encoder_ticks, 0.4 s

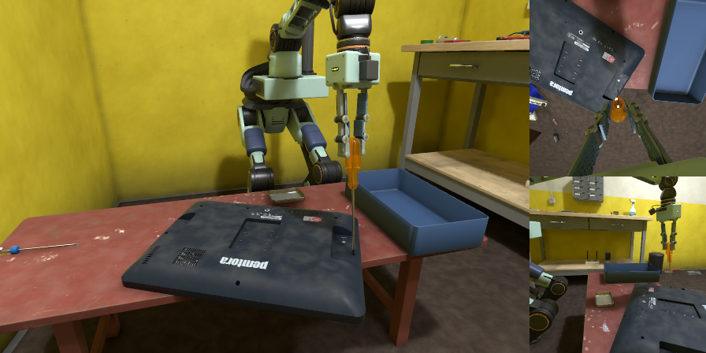R joints -1 66 -20 44 21 63 -33, 752 -82 260, 16 -1 -99, -31 95 -6, 32. Torso joints 123. Camera 1342 -416 443, -91 22 -36, 24 97 -1
2038,2799,1818,2554,2287,2763,1675,32,123

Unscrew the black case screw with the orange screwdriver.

2087,2821,1923,2493,2177,2785,1118,0,123
